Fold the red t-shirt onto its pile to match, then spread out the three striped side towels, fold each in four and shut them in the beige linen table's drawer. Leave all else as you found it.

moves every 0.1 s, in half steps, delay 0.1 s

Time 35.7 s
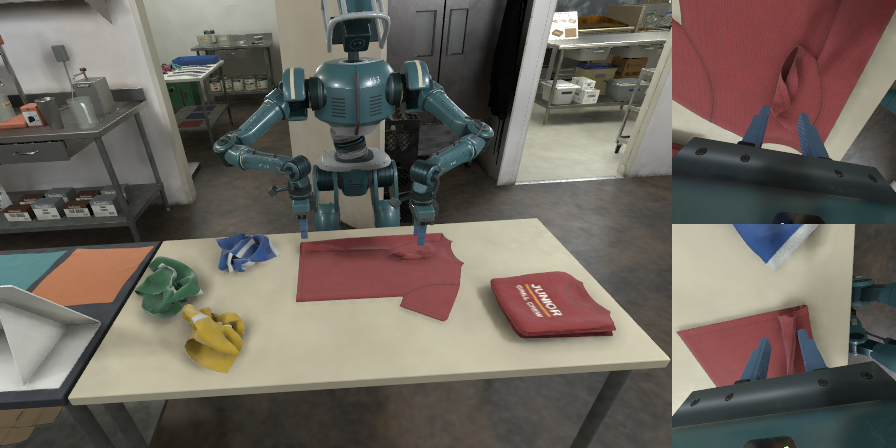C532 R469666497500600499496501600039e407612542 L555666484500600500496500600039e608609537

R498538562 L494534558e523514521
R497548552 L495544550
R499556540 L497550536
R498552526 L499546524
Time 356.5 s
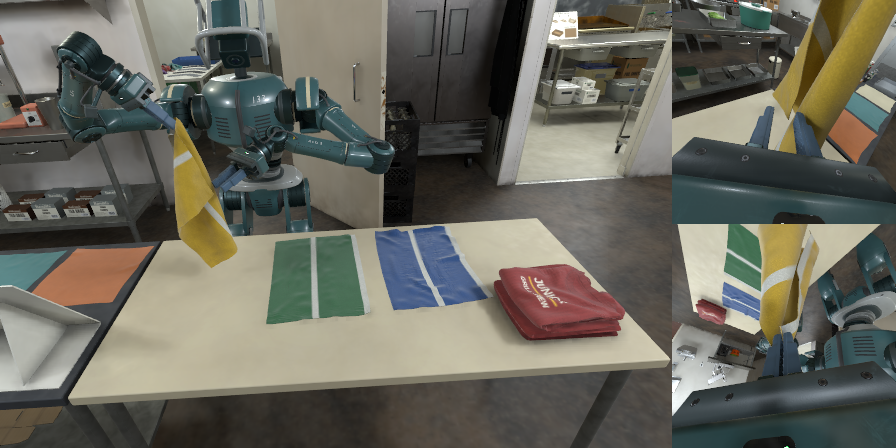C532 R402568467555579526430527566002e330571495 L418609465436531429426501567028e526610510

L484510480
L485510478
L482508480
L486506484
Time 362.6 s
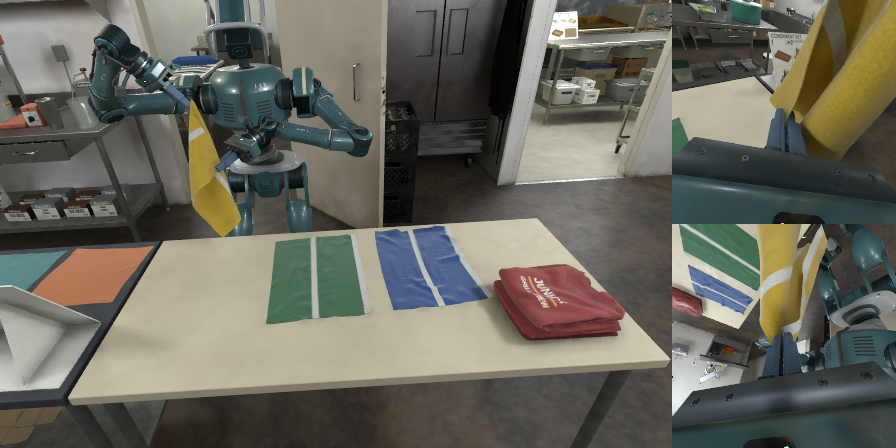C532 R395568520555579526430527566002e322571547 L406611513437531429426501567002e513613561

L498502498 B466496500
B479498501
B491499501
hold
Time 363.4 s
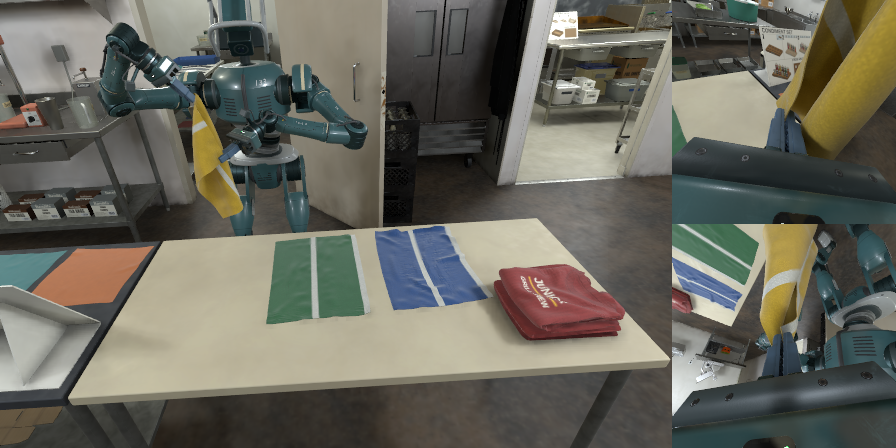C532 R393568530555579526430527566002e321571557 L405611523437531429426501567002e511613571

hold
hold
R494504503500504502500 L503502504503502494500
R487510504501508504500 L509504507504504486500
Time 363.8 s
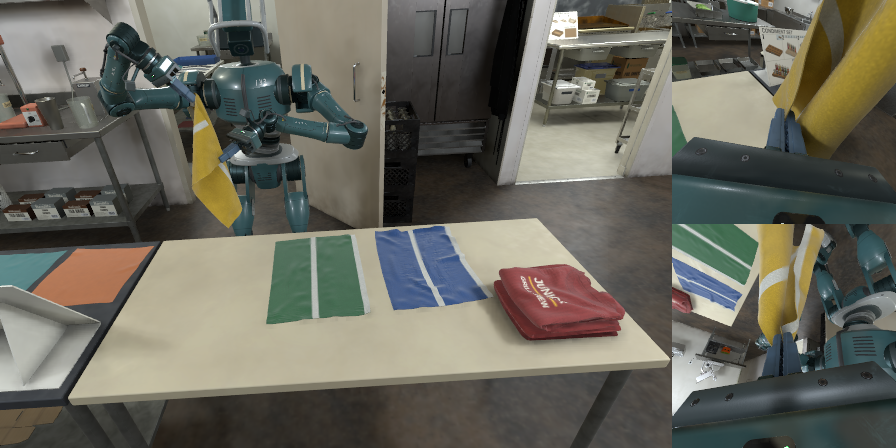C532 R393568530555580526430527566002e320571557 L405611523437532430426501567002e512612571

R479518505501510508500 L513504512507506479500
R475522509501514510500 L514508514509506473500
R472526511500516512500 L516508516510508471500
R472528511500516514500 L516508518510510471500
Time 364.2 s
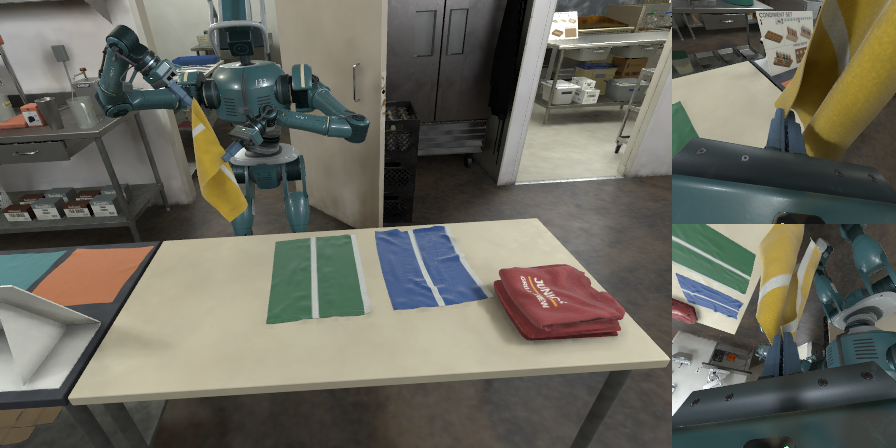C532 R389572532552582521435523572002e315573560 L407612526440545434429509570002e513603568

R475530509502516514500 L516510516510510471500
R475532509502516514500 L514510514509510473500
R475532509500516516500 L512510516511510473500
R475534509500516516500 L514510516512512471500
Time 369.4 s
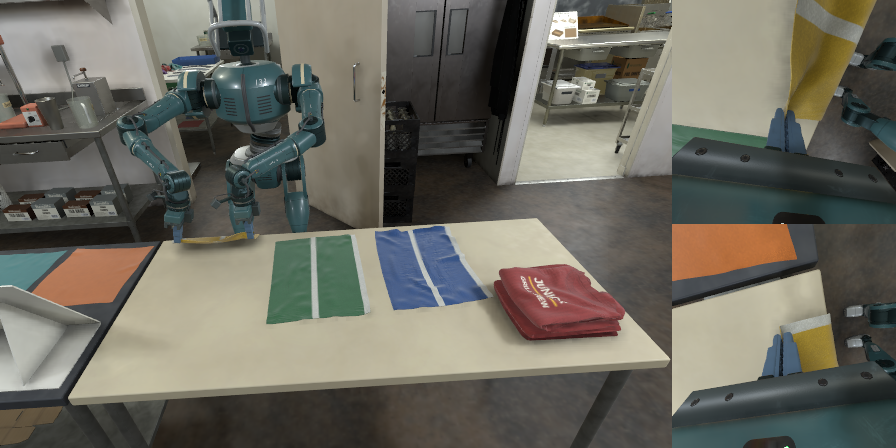C532 R363674498474597500498499600002e331597553 L423675500500600500497500600002e471604555

R502514452 L500512454
R503508464 L500508466
R503502480 L501504480
R501500494
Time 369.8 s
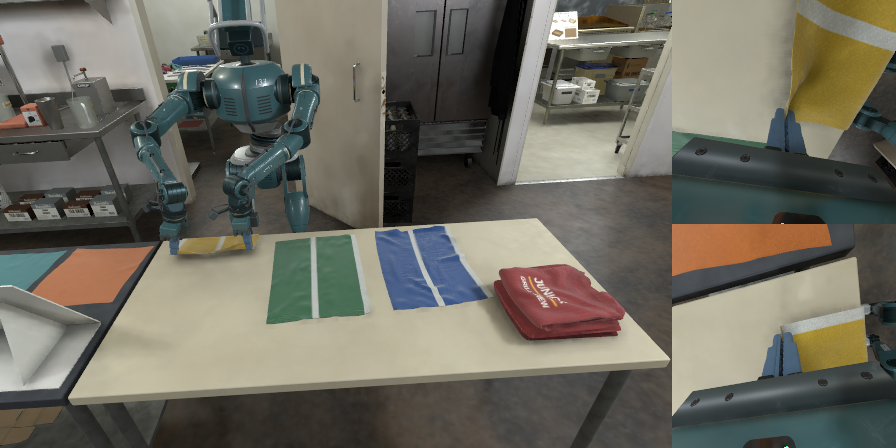C532 R363676490474597500498499600002e340600551 L423677493500600500497500600002e460605556

hold
hold
hold
hold
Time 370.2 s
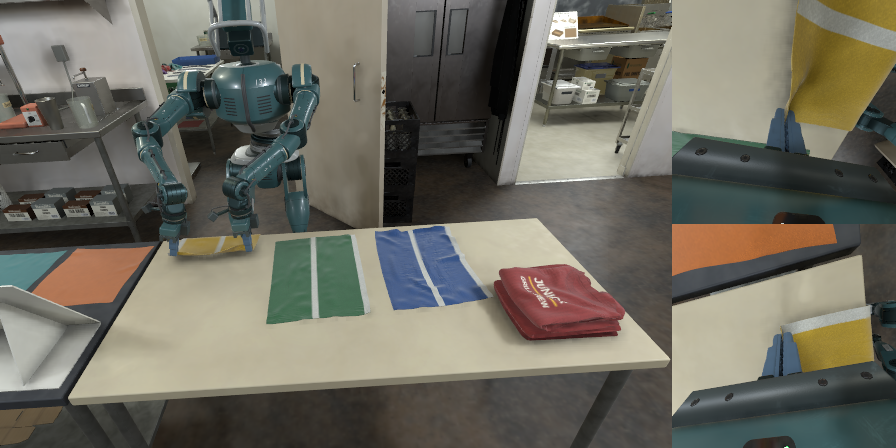C532 R363677490474597500497500600002e340600551 L423677492500600499497501600002e460605556

B504500500
B513500500
B525500500
B538500499
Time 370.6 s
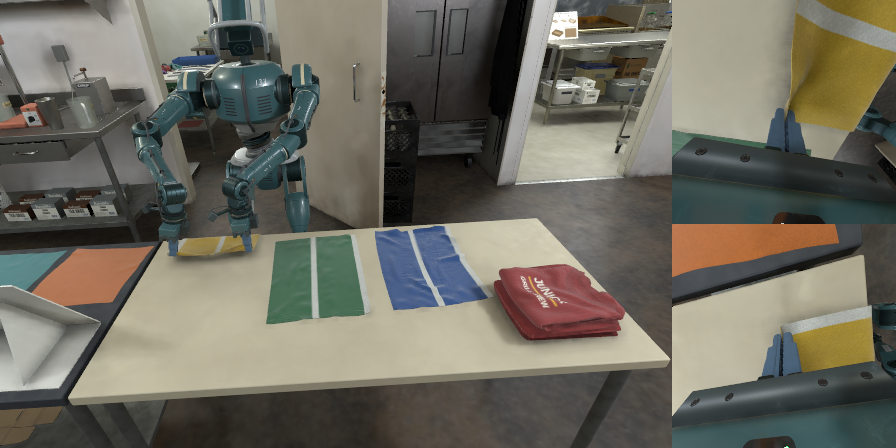C532 R363676485474597499497500600002e340600546 L423676487500600499497501600002e460605550

B549500499
B557500499
R500502498 B562500499
B563500499
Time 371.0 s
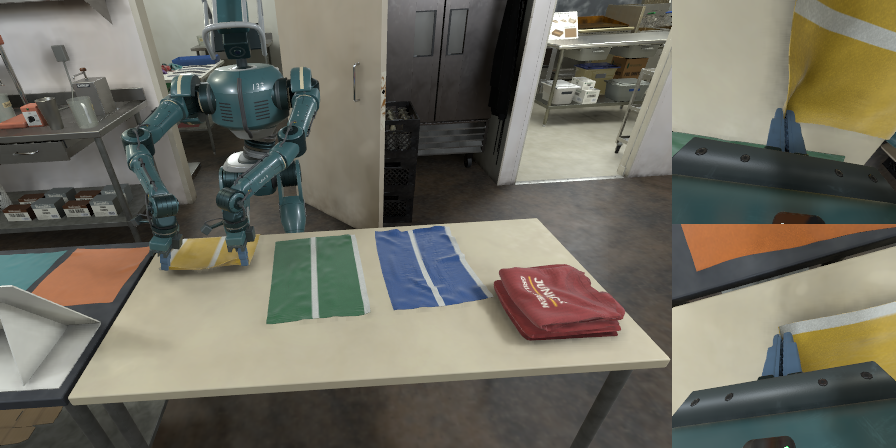C532 R364676462474597500498500600002e340600523 L424677464500600499497501600002e461605527

B562500499
B558500499
B551500499
B541500500
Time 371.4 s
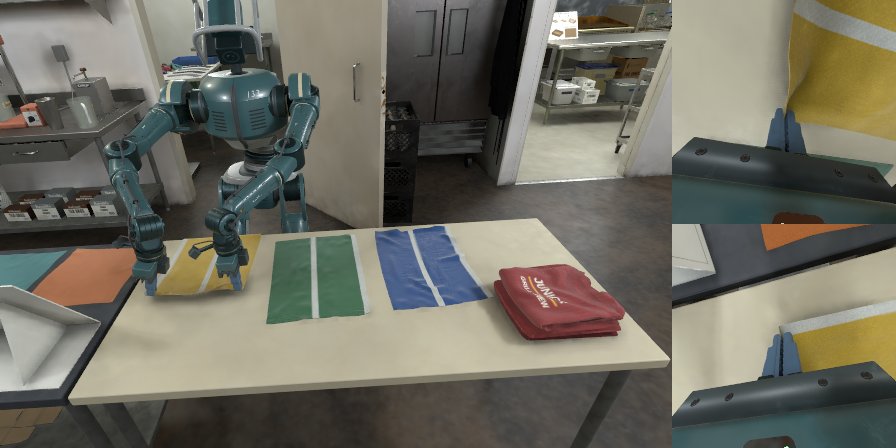C532 R364677439474597500498499600002e341600498 L424677441500600500497500600002e462605502

B529500500
B516500500
hold
hold
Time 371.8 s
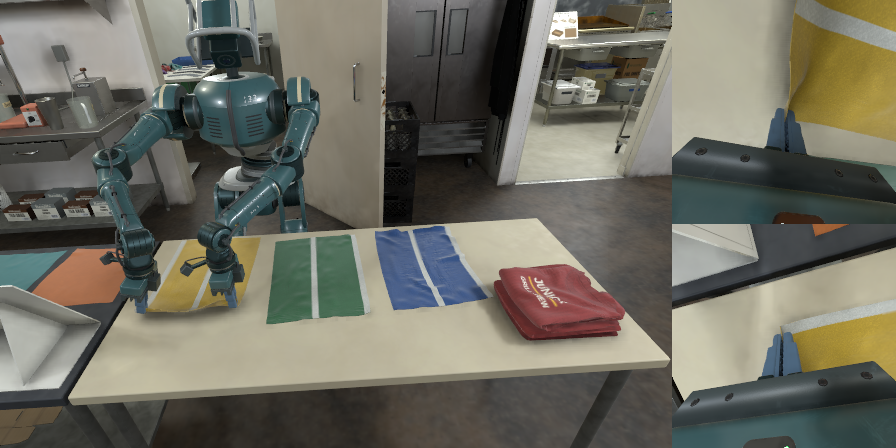C532 R365677428474597500498499600002e341600489 L424677430500600500497500600002e462605493

hold
hold
hold
hold
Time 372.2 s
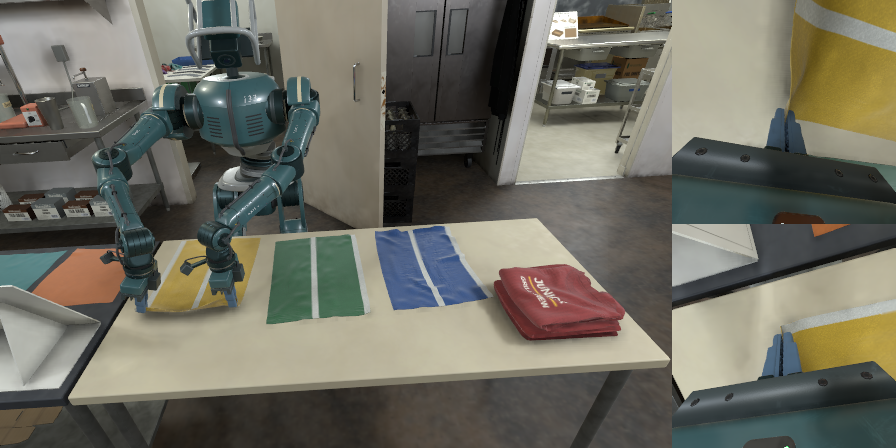C532 R365677428474597500498500600002e341600490 L424677430500600499497501600002e462605494

hold
R501512494498500500500 L501512494498500500500
R500524486494498499510 L502522486496500500510
R500522486492496501509 L500522486494500501509
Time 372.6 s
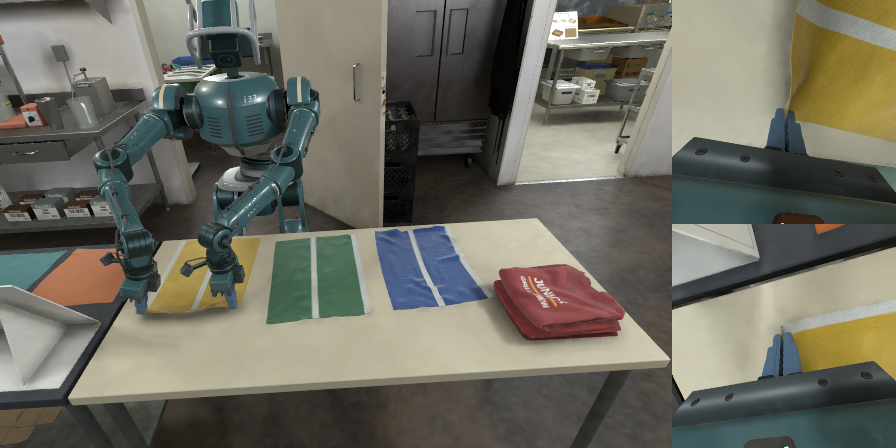C532 R365679427475597498498501600005e343601490 L425679429500600498497502600006e459606494

R499512490492498501519 L499512490494500501517
R503502492492498497500 L501502490492500499500
R501494492491498495523 L501494490490500499519
R501480492487498490500 L501480492486500500500
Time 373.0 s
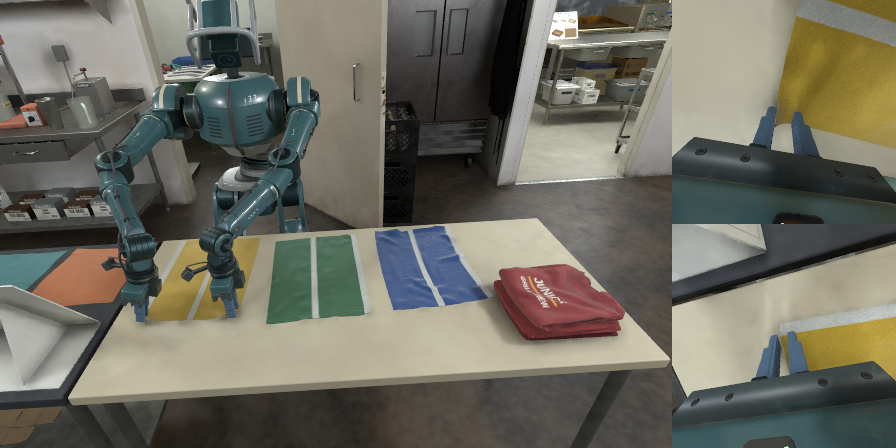C532 R365680425476597492496508600012e341601490 L424680427500600492497508600032e461606494

R503466494486498486528 L503466494486500500508
R506450497488498484500 L502452496488500501500
R512440499492498487520 L504442498492500499505
R524440505497498488500 L512440503
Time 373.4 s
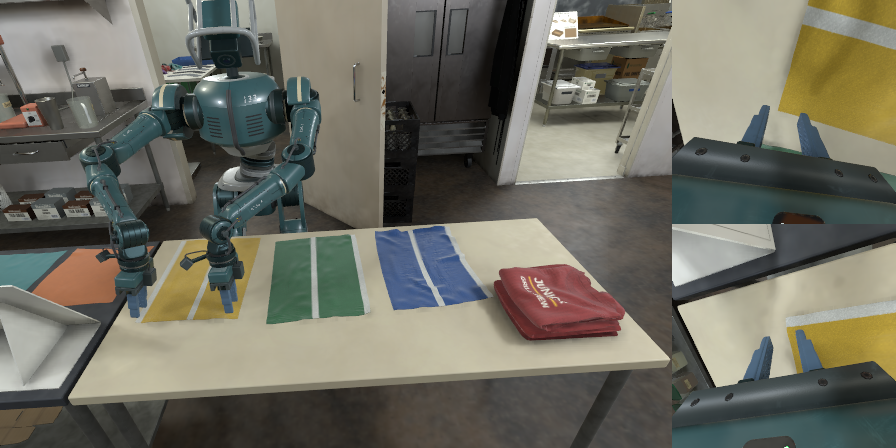C532 R367668424487598482496518598044e330596492 L425669426501599483497517598045e472602492

R533446510502500486505 L519446508
R542454515503500488500e496476498 L525454513502500500500e541470497
R550462518505500491500e506480497 L528462517504500500504
R556470523507498491500e515484492 L534470522508500501500
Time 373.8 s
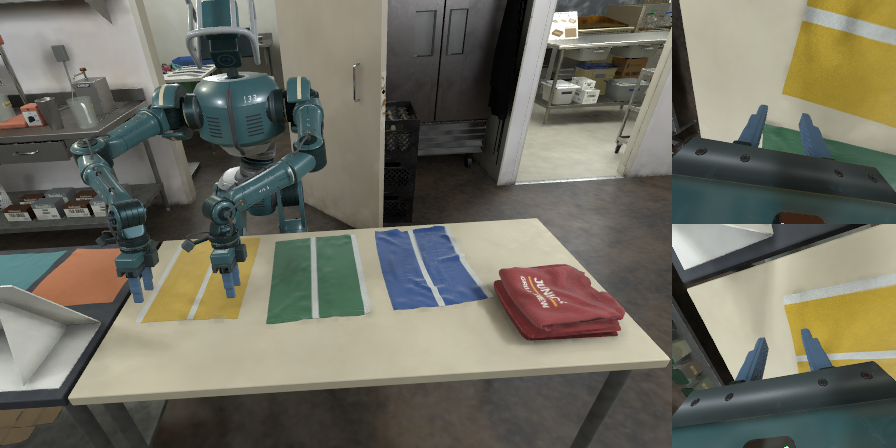C532 R376659428495599485497515599047e329592492 L431659429500599485497515599049e481596491

R559476525509500493503e521494492 L538476523510500501500
R559482525511500495500e529496489 L538482523510500499500
R559488525511500495500 L536486522510500499500
R548494520511500495500 L530494520510500499500
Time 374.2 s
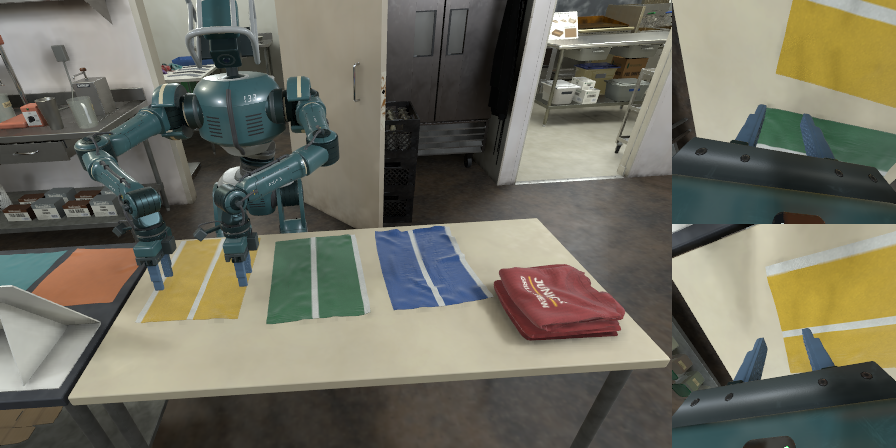C532 R387656433499600491497509600050e335590490 L438656434500600491497509600049e489594493

R535496514508500497500 L522496515508500501500
R517500508 L511500509506500501500
L504500502
R500500500
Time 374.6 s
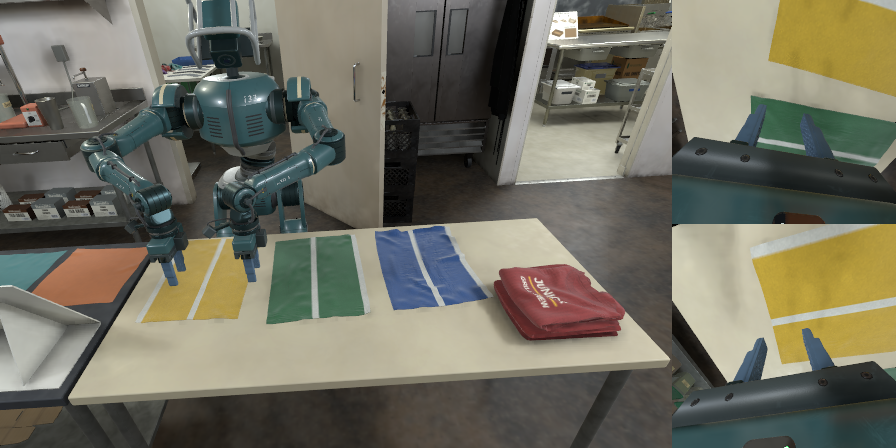C532 R392655434500600495497505600050e338591489 L441655436500600495497505600049e492594493

hold
B499500500
B494496500
B484489500
B473481500
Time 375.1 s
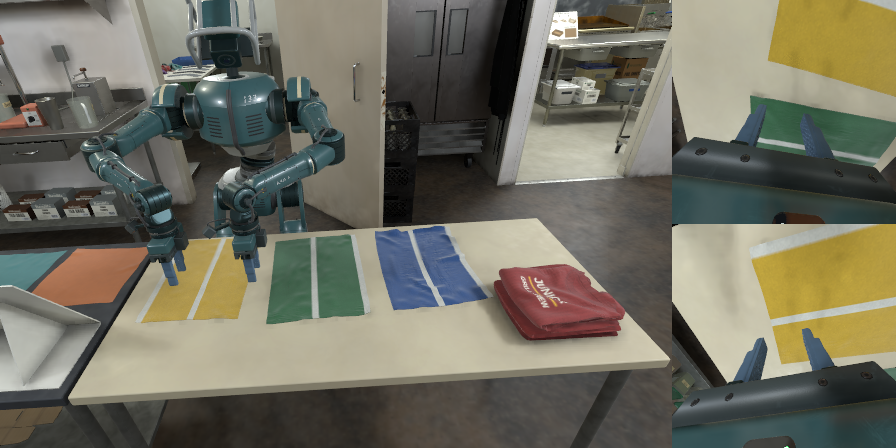C532 R391656437500600495497505600050e336591492 L439656438500600495497505600049e489594496

B464474500
B459470500
B456468500
B457469500
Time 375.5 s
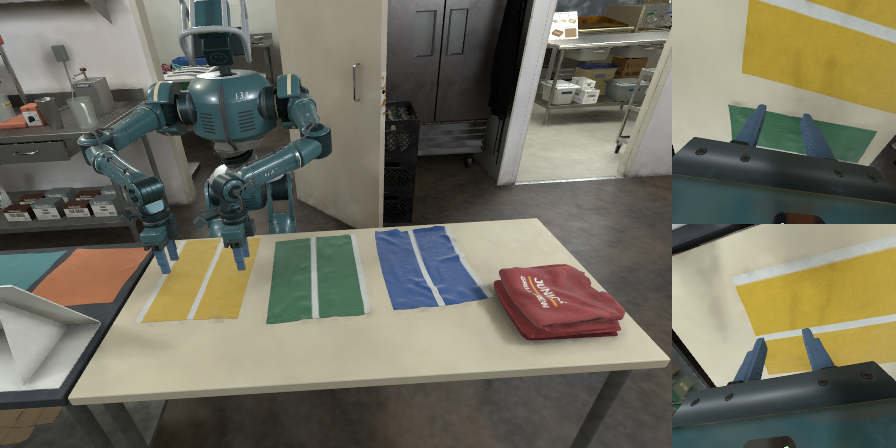C532 R377655454500600495497505600050e323591508 L426655455500600495497505600049e477594512

B461472500
B469477500
B478484500
B488492500
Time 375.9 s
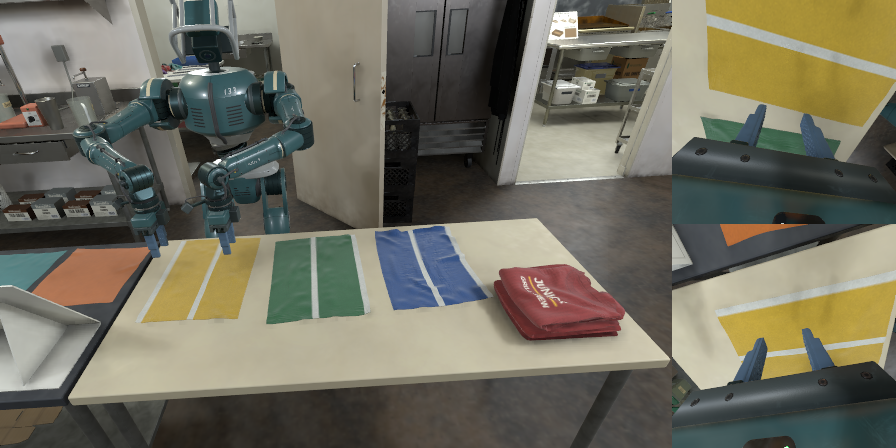C532 R367655467500600495497505600050e312591522 L416655468500600495497505600049e466594526

hold
hold
hold
hold
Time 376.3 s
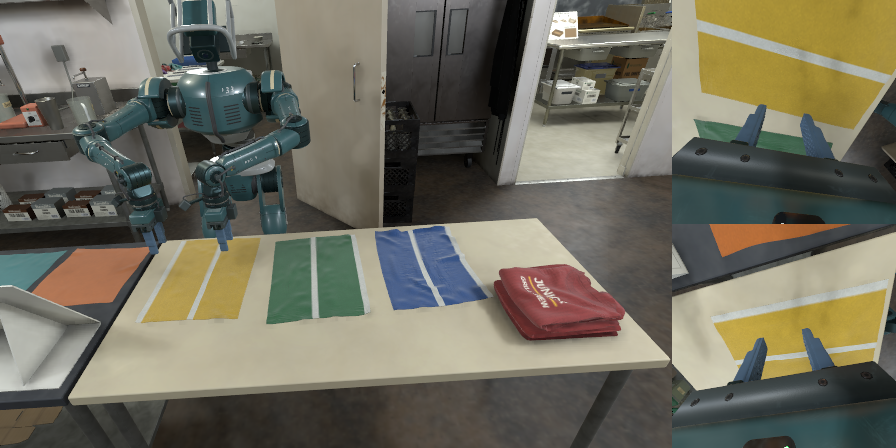C532 R366655468500600495497505600050e312591523 L415655469500600495497505600049e466594527

hold
hold
R500502500 L500502500
R500514502 L502512500
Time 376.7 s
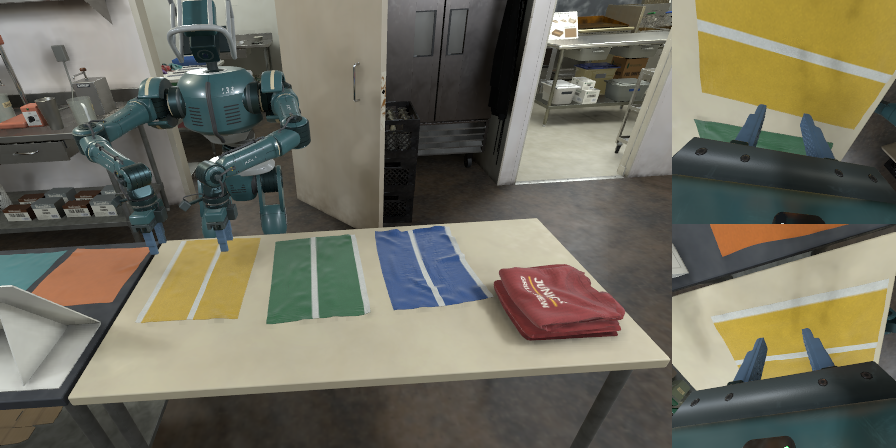C532 R366655468500600495497505600050e312591523 L415655470500600495497505600049e466594527

R502528502502500500500 L504526500502500500500
R502546504 L506542501
R503556506504500500500 L508554499502500500500
R503562506 L508560501504500500500
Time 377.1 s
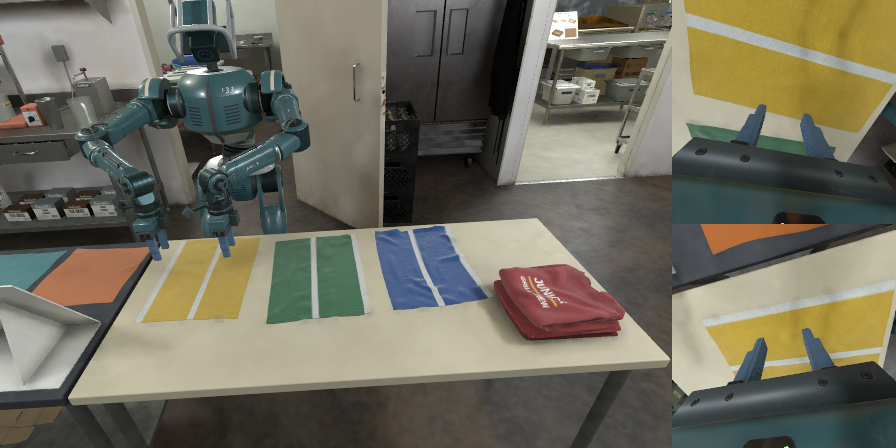C532 R367666470500600497497503600050e314596523 L416665470500600497497503600049e465598528

R503562504502500500500 L508560501504500500500
R501564506504500500500 L508558501
R503560506 L508556501502500500500
R502550504502500498500 L508548501
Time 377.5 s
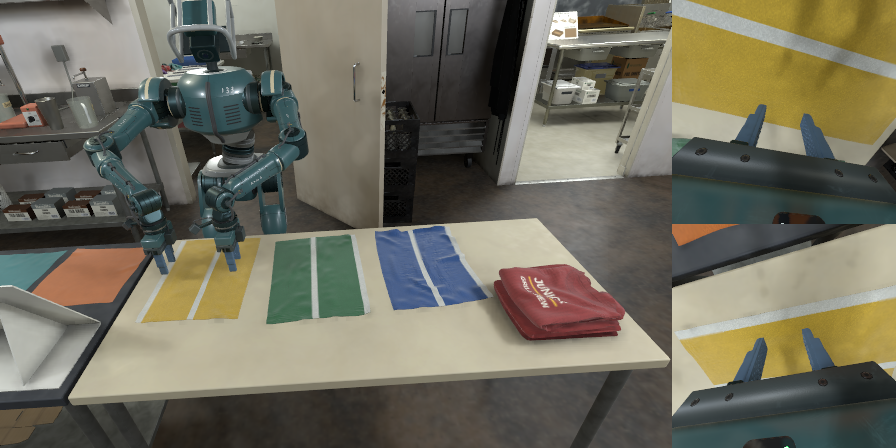C532 R367679471500600499497501600050e317603524 L418678470500600499497501600049e462605529

R502536504 L506534501502500500500
R500518502 L504518500
L500504500
hold
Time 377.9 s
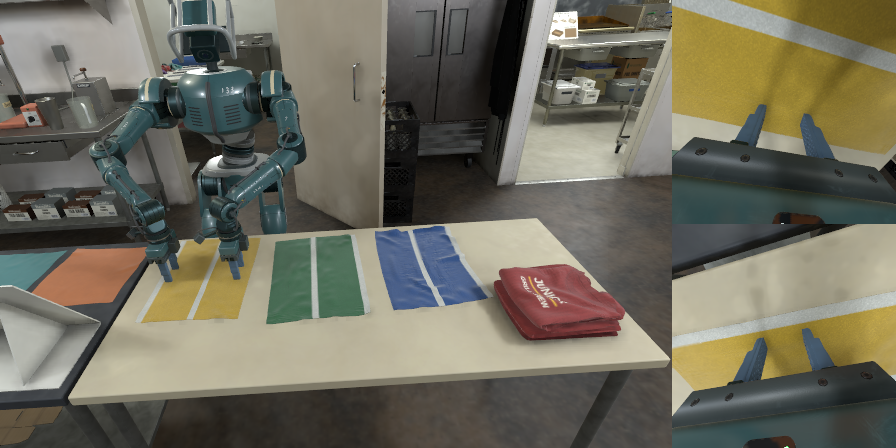C532 R367682471500600500497500600050e318605524 L419681470500600500497500600049e461607529

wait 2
R500504500 L500504500
R500506500 L500506500
R500508500 L500508500
R500508500 L500508500
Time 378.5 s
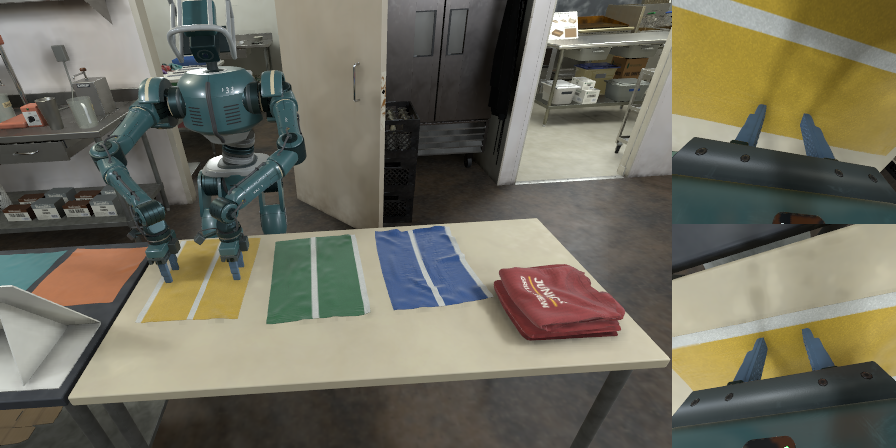C532 R367683471500600500497500600050e318606524 L419682470500600500497500600049e461608529

R500510500 L500510500
R500510500
hold
hold
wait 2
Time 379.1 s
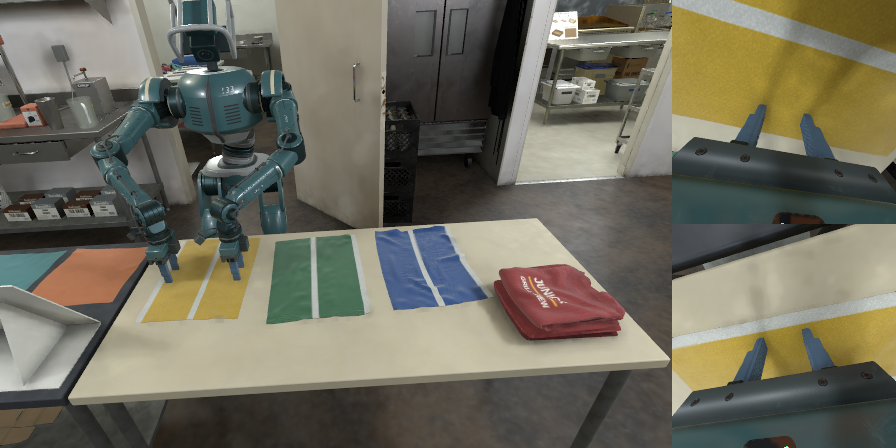C532 R367683471500600500497500600050e319606524 L419682470500600500497500600049e460608529

L500508500
R500508500500500500494 L500508500502500500496
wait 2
R500510500
R500510500500500500497 L500510502500500500496
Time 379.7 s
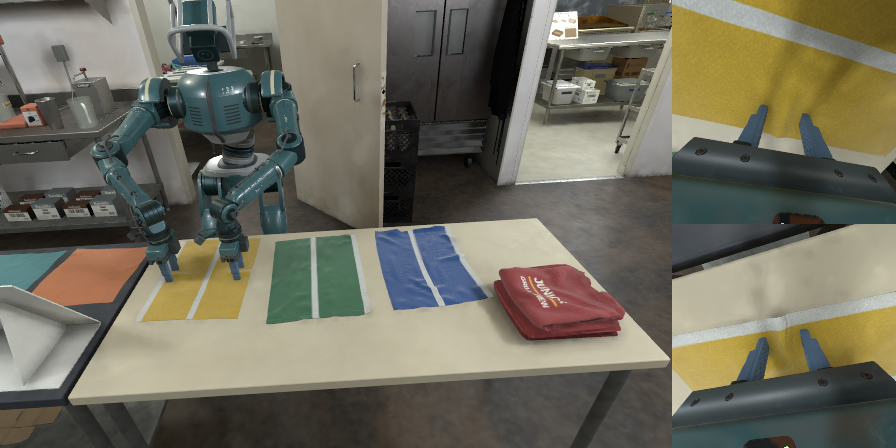C532 R367683471500600500497500600044e319606524 L419682470500600500497500600045e460608529

hold
R500508498498500500495 L500510502502500500495
hold
hold
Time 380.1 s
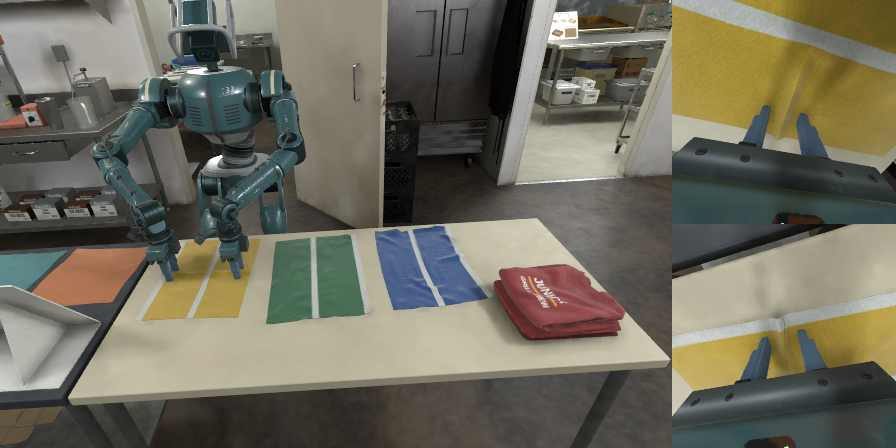C532 R367683471500600500497500600037e319606524 L419682470500600500497500600037e460608529

R500510498
R498510498500500500496 L500508502500500500497
L500508502500500500497
R500510500500500500496 L500510500502500500495
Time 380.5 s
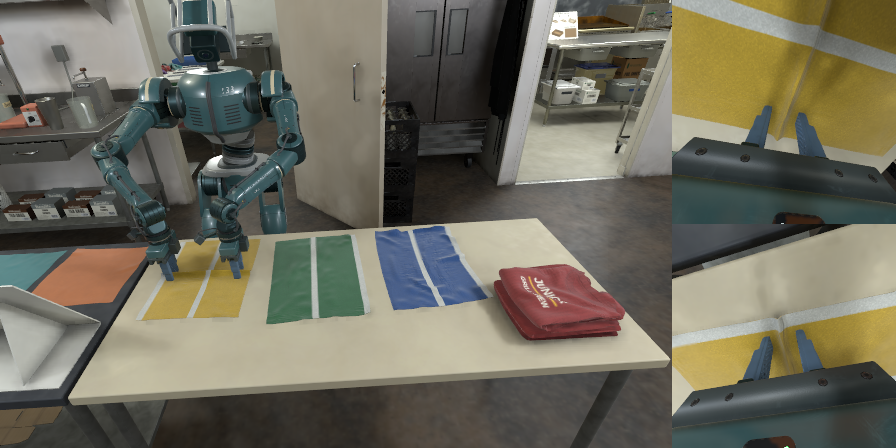C532 R367683471500600500497500600034e319606524 L419682470500600499497501600034e461608529

hold
hold
hold
R500508500500500500496 L500508502500500500497
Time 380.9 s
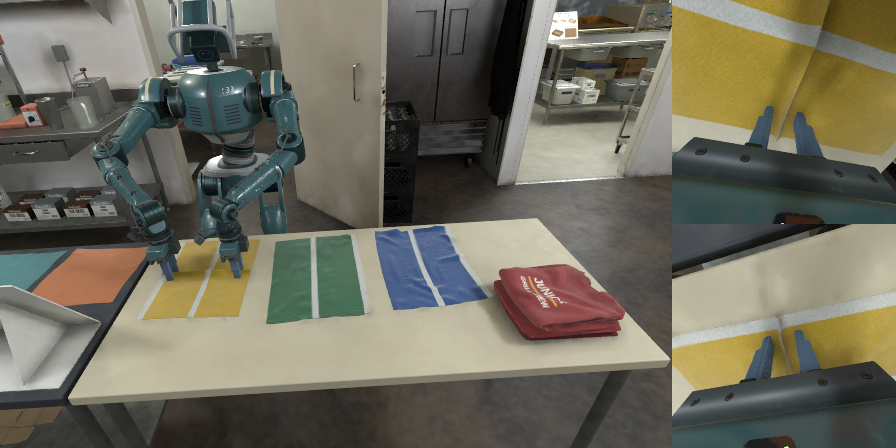C532 R367683471500600500497500600030e319606524 L419682470500600500497500600029e460608529

L500510502500500500497
R498510498498500500495 L500510500502500500495
hold
R498510500500500500496 L500508502500500500496
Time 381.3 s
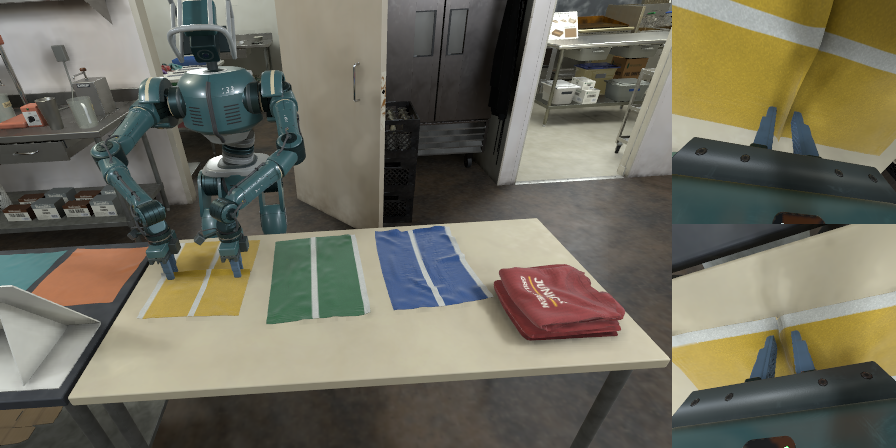C532 R367683471500600500497500600019e319606524 L419682470500600500497500600019e460608529

hold
R498508500500500500496 L500510502502500498496
hold
R500510498500500500495 L500510500502500500494
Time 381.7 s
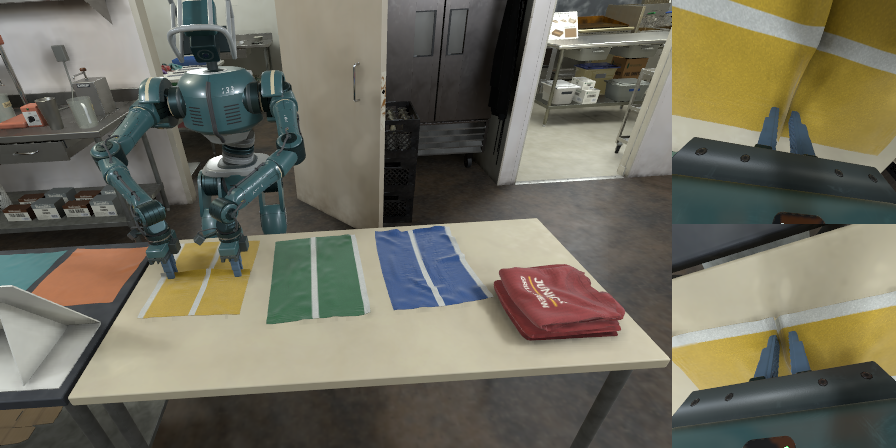C532 R367683471500600500497500600015e319606524 L419682470500600500497500600016e460608529

hold
R500510500500500500494 L502510502500500500494
R498508500500500500494 L502510502500500500495
hold
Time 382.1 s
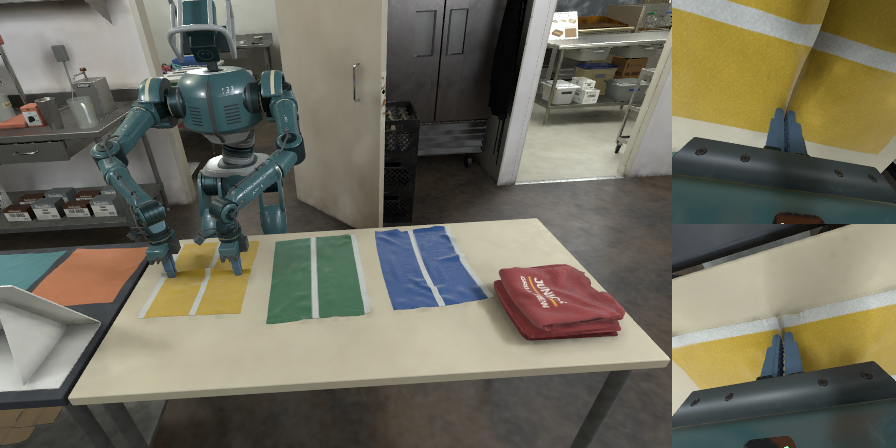C532 R367683471500600500497500600003e319606524 L419682470500600499497501600003e460608529

R500510502
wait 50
R500498502 L502496502502500498500
R500482504 L502480504
R500458504 L500456504502502500495
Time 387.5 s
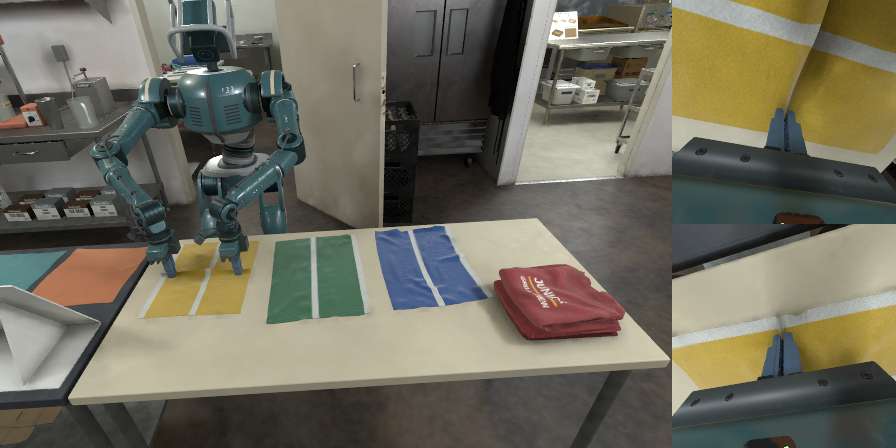C532 R367682471500600500497500600003e318605524 L419680470500600500497500600003e461607529

R499440508 L499440506
R501434510 L501434508500500500500
R501436512 L501436512
R500438514 L501436512
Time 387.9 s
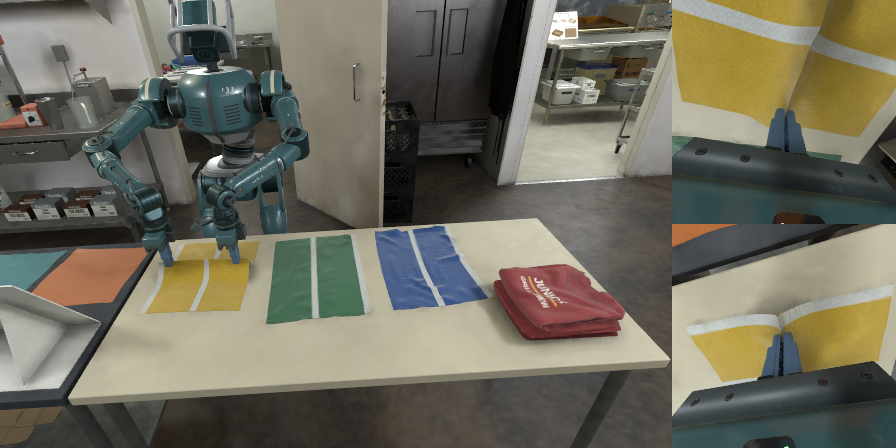C532 R367670473500600500497500600003e313599524 L419668472500600500498500600002e466601529

R498438516e482466498 L500438514
R500440520e480462500 L500440520
R499440524e480468502 L499440524e522464501
R498444530 L498444530e522470503
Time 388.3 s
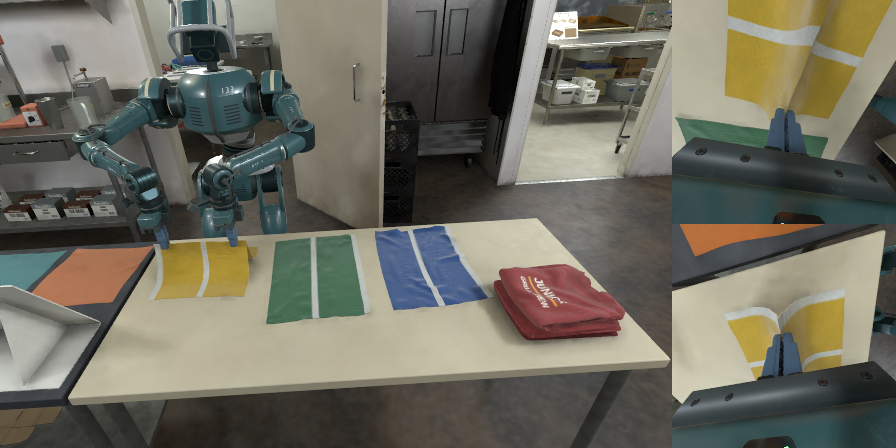C532 R367655478500600500497500600003e308592524 L418653476500600500498500600002e471595529

R498444534 L500444532e525474507
R499450538 L499450538e523480507
R499452540 L499450540e521480507
R498456546 L499454544e523482509
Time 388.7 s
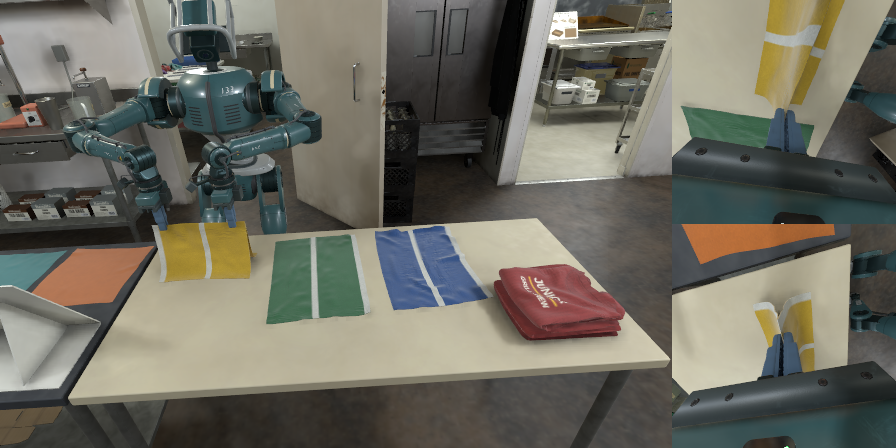C532 R367644486500600500497500600003e303587526 L418642484500600500498500600002e477590531

R500458550 L498460548e523478509
R500468554 L500470554e525486511
R499480558 L499478560e527494513
R499490562 L499488562
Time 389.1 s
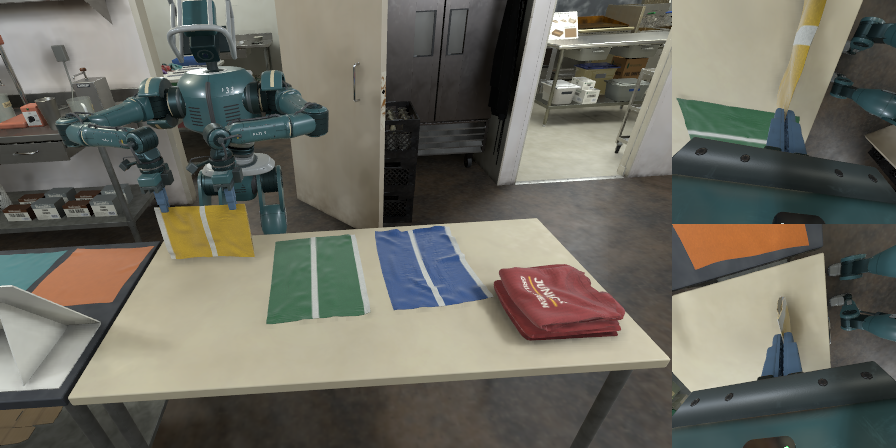C532 R367637495500600500497501600003e298584528 L418635494500600500498500600002e482587533

R498498566 L496496564
R498502566 L498500564
R498502564 L498502564
R498502564 L498502564
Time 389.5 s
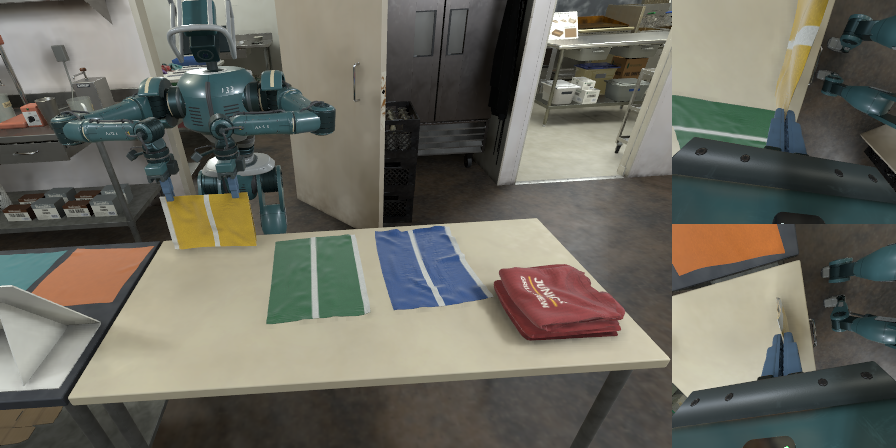C532 R366636509500600499497501600003e293584530 L418634508500600500498500600002e487587536

R498502564 L498502564
R498504566 L498504564
R498506564502498500500e494496503 L498506564e511496507
R499514560 L499512560e511502507
